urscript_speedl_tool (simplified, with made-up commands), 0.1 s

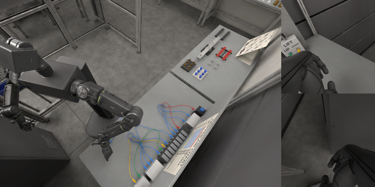R -815 1023 222, 70 71 -10, -65 58 -49, 10, tips 14 23 91, 14 55 92, 6 37 62, -8 34 55, -18 33 50. L -244 1060 25, -30 93 -19, -53 0 85, 10, tips 15 -24 91, 14 -56 91, 5 -37 62, -8 -34 56, -18 -33 50. Base. Camera 1160, 2 89 46, 100 -2 0

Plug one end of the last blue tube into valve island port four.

right: speedl(in_tool([0.000, 0.000, 0.000, 0.00, 0.00, 0.00]), a=5)
right: rq_move(223)
right: set_thumb([0.000, 0.000, 0.000])
right: set_index([0.000, 0.000, 0.000])
right: set_middle([0.000, 0.000, 0.000])
right: set_ring([0.000, 0.000, 0.000])
right: set_little([0.000, 0.000, 0.000])
left: speedl(in_tool([-0.173, 0.153, 0.009, 0.16, -0.01, -0.41]), a=5)
left: rq_move(222)
left: set_thumb([0.000, 0.000, 0.000])
left: set_index([0.000, 0.000, 0.000])
left: set_middle([0.000, 0.000, 0.000])
left: set_ring([0.000, 0.000, 0.000])
left: set_little([0.000, 0.000, 0.000])
set_base([0.000, 0.000, 0.00])
